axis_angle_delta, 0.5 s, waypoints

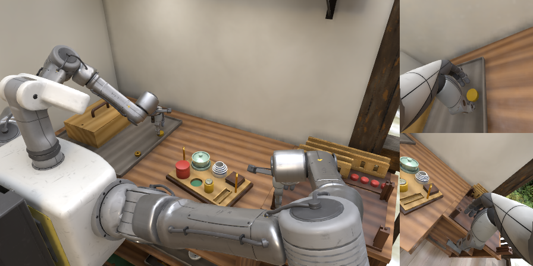R 446 -442 176, 0 0 -100, 100 9 0, 70, tips 12 8 134, 25 94 136, 6 94 135, -11 94 131. L 725 213 45, 2 1 -100, -88 -47 -3, 50, tips 13 -17 134, 26 -83 135, 7 -84 135, -11 -43 71. Base. Camera -247 -572 866, 71 41 -57, 49 -87 -2

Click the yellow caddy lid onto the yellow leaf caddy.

right position: 0.0 0.0 0.0; gripper: 7.0; thumb: 0.0 -0.1 0.0; middle: 0.0 0.0 0.0; ring: 0.0 0.0 0.0
left position: 0.1 0.0 -2.3; rotation: -0.24 -0.85 -0.48 0.1; gripper: 5.0; thumb: 0.0 0.0 0.0; ring: 0.0 0.0 0.0
base: 0.0 0.0 0.0
